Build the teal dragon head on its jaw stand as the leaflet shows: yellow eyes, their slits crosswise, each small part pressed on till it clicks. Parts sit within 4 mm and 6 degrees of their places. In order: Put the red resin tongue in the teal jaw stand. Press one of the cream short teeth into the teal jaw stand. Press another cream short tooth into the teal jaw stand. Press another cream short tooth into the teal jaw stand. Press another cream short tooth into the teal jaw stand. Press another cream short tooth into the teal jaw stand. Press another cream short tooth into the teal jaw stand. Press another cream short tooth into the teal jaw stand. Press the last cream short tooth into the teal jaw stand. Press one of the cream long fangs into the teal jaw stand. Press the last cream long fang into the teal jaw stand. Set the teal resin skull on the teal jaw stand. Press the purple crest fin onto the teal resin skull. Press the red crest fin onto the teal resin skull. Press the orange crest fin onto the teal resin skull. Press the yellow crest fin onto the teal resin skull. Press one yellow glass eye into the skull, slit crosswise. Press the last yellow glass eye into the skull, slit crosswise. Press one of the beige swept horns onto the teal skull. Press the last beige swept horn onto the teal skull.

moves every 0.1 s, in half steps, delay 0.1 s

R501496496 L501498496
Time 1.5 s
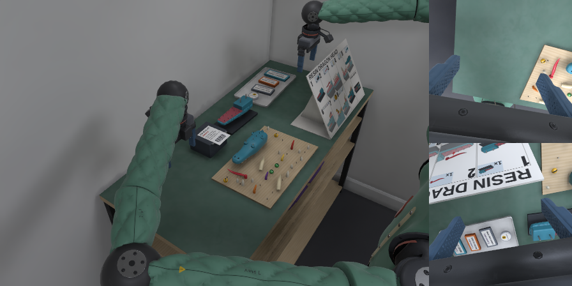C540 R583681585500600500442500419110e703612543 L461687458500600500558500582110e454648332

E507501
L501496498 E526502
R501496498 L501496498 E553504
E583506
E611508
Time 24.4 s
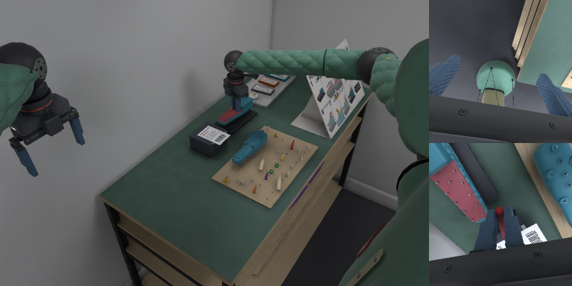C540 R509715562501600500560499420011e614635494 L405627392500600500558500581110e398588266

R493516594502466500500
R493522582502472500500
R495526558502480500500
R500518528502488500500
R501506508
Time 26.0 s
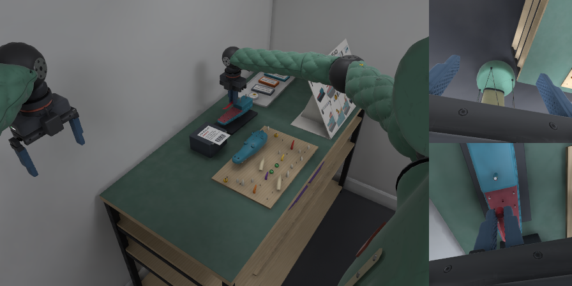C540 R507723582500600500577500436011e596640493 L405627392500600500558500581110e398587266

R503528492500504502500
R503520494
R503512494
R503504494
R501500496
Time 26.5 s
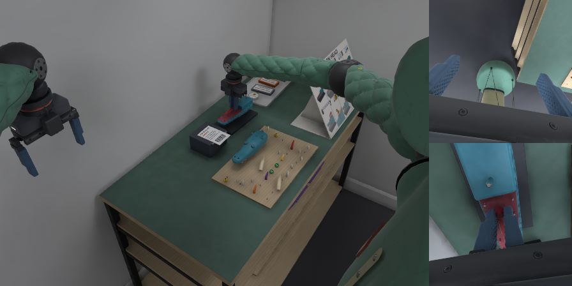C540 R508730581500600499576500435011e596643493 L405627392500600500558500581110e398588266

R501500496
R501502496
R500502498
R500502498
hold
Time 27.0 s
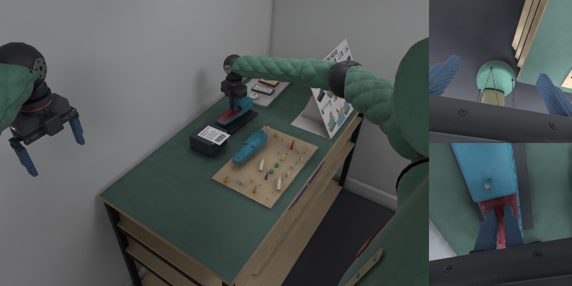C540 R508731581500600500576500435011e595644492 L405627392500600500558500581110e398588266

hold
hold
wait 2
R503494496
R503492496e466502497
hold
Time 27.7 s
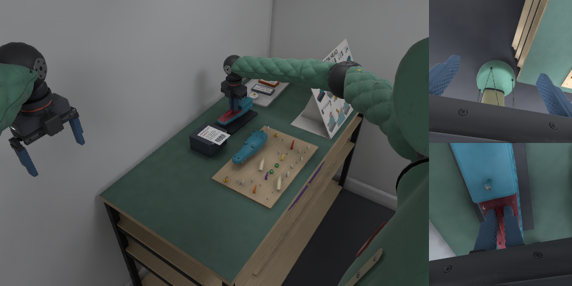C540 R508731581500600500576500435011e595643493 L405627392500600500558500581110e398587266

R503494496
hold
hold
R503502496
R503510496
R503512496
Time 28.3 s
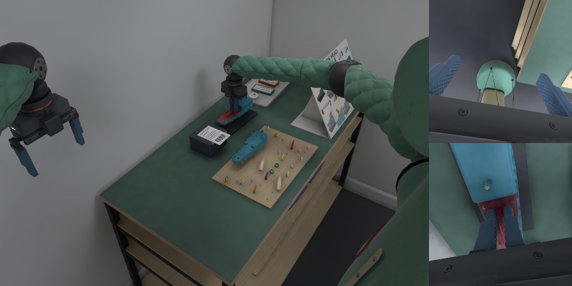C540 R508732581499600500576500435011e595643492 L405627392500600500558500581110e398587266

R503512494
R503514494
R503512494
R503508494 L500498500
R503502494
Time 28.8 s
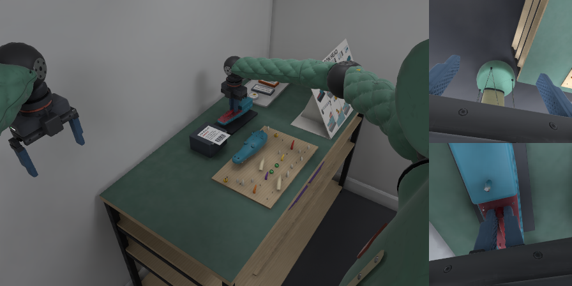C540 R508732581499600500576501435011e594644492 L405627392500600500558500581110e398588266

R503496494
R503492494
R503490494
hold
hold
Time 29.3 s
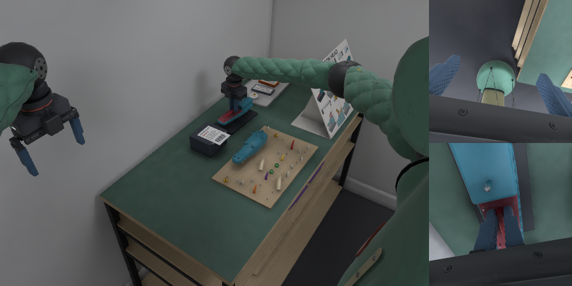C540 R508732581499600500576500435011e595643492 L405627392500600500558500581110e398587266

R503490494500500500510
R503490494500500500504
hold
hold
hold
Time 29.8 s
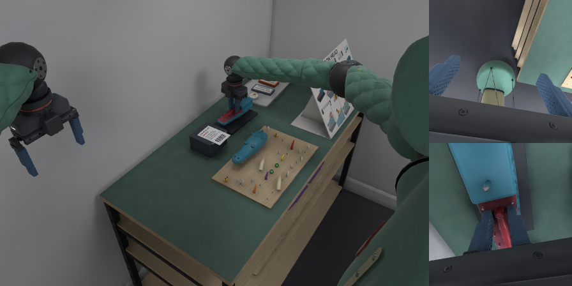C540 R508732581499600500576501435020e596643493 L405627392500600500558500581110e398587266

hold
R503484496500502500500
R509462493500504500500
R529448484500508500500
R555456470500516500500
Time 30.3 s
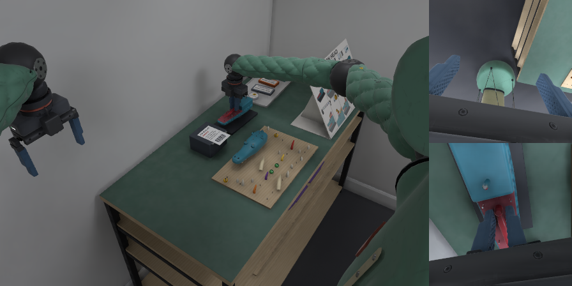C540 R509729581499600500575500434015e598642493 L405628393500600500558500581110e398587266

R577474461500524500500e570486503
R581494458500528500500e573486497
R581510458498528500500
R581520458498530500500
R577530459498528500500
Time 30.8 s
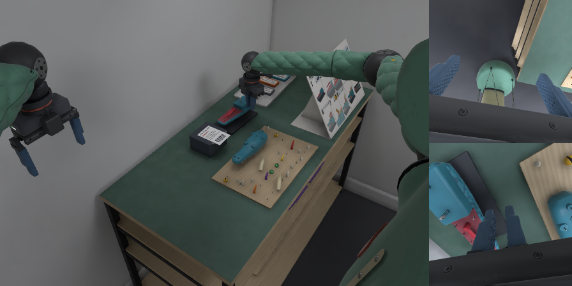C540 R530725570500600500557501418015e628635492 L405627392500600500558500581110e398588266

R571538463500526500500
R555538470500520500500
R536536479500512500500
R516526488
R505510495498502500500
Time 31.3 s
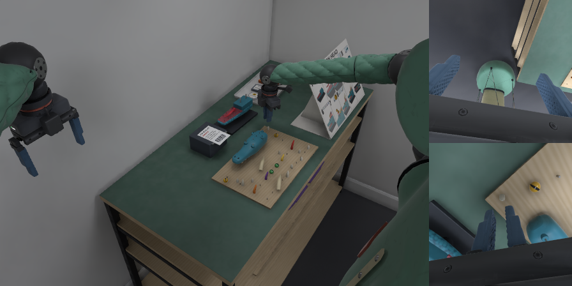C540 R544735563500600501541501409015e639635489 L405627392500600500558500581110e398588266

hold
R500494498500500500500
hold
R501506496500500500504
R499526496
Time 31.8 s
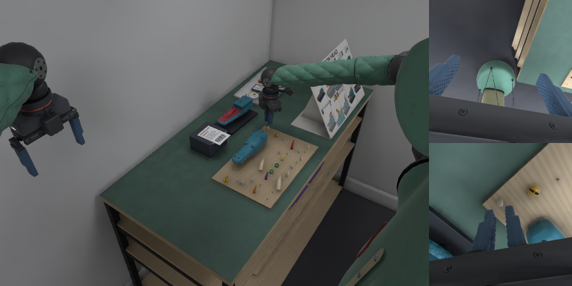C540 R545736563500600500540500408015e639636489 L405627392500600500558500581110e398588266

R496536497
R498536498e465520505
R500526498e469516503
hold
hold
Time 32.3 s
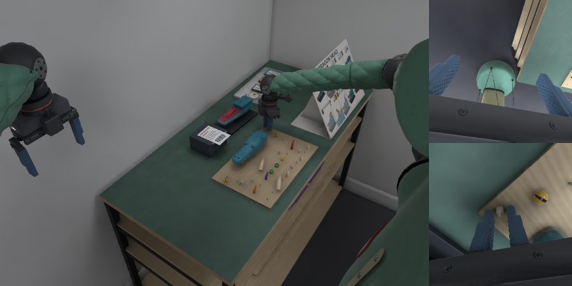C540 R544745563500600500540500408019e636638490 L405627392500600500558500581110e398588266

R503494496
hold
R500496498502500500481
hold
R500496498500500500500
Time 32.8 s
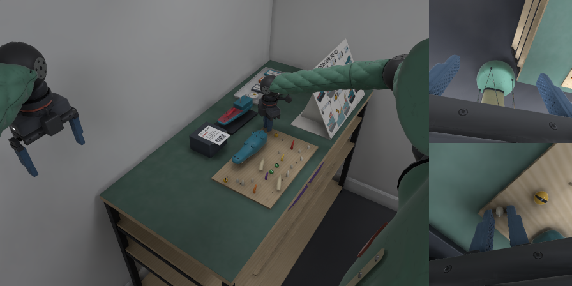C540 R544745563500600500540500408019e636638489 L405627392500600500558500581110e398588266

R501496496
hold
hold
R498482500
R494458501
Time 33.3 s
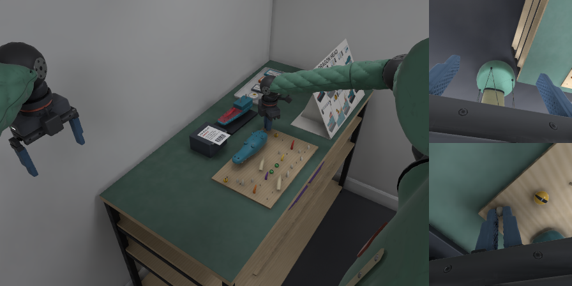C540 R544745563500600500540500408009e636638489 L405627392500600500558500581110e398588266

R480438509
R458424522
R440428533
R427434541
R422448544
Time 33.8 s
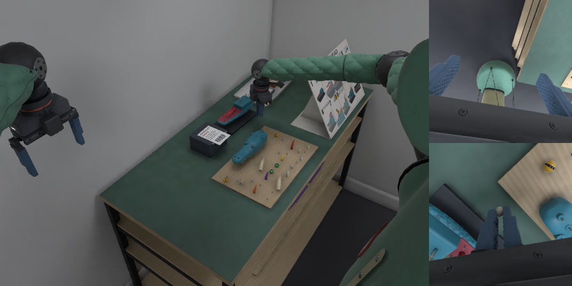C540 R534728569500600500540500408009e631636491 L405627392500600500558500581110e398588266

R416458548e373516512
R413472549e357512508
R413486549
R429502540
R454518525
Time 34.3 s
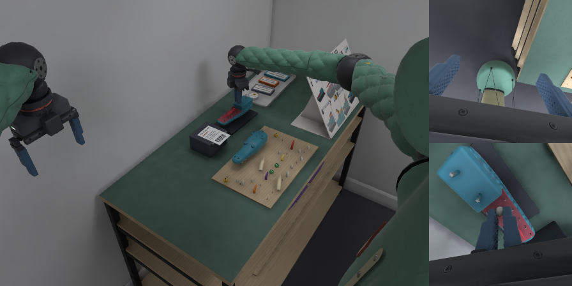C540 R509722584500600499540499408009e595639493 L405627392500600500558500581110e398588266

R478522513
R494510501
hold
R503496496500500500500
hold
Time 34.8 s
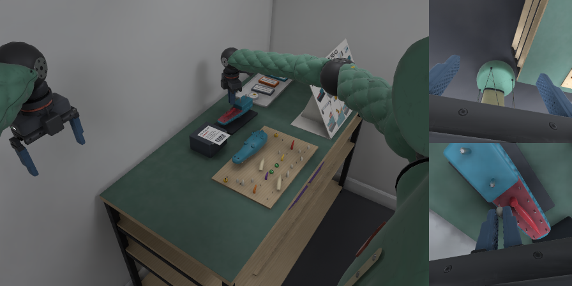C540 R506725586500600500540500408009e589641493 L405627392500600500558500581110e398587266

hold
R500508498
R500520498500500498500
R501516496
R501504496
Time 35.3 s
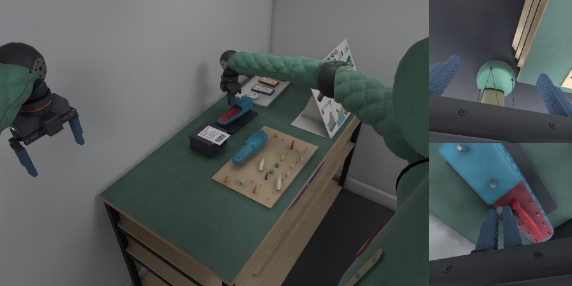C540 R505729586501600499540499409009e586642492 L405627392500600500558500581110e398588266

R503500496502500500500
R503500494
R503500496
R501502496
hold
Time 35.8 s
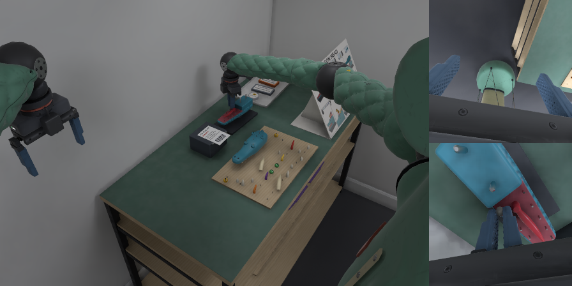C540 R505731586501600500540500408009e586643492 L405627392500600500558500581110e398587266

hold
hold
hold
R503502496
R503508496
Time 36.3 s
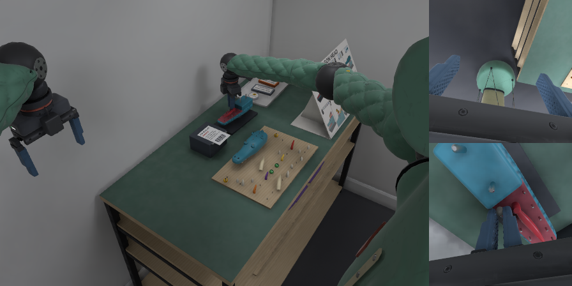C540 R505731586501600500540500408009e585644491 L405627392500600500558500581110e398587266

R501512496
R501514494
hold
hold
R503508496
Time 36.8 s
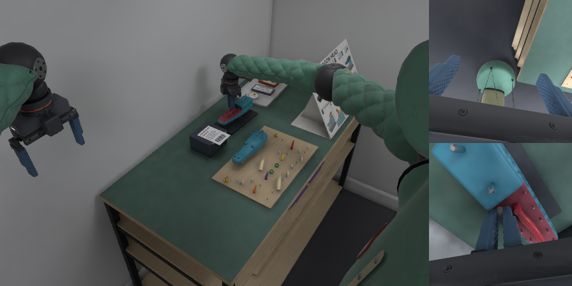C540 R505732586501600501540500408009e584645491 L405627392500600500558500581110e398588267

R503502496
R503498496
R503492496
hold
hold
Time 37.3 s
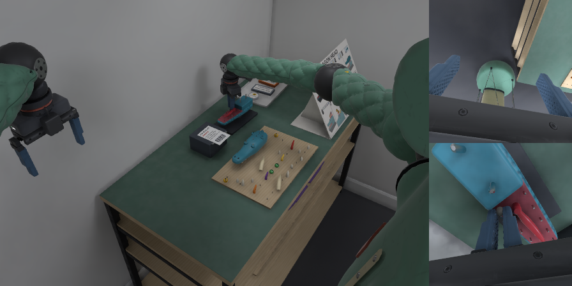C540 R505732586501600500540499408009e584644491 L405627392500600500558500581110e398588266

R501492496502500500510
R501492496500500500505
hold
hold
hold
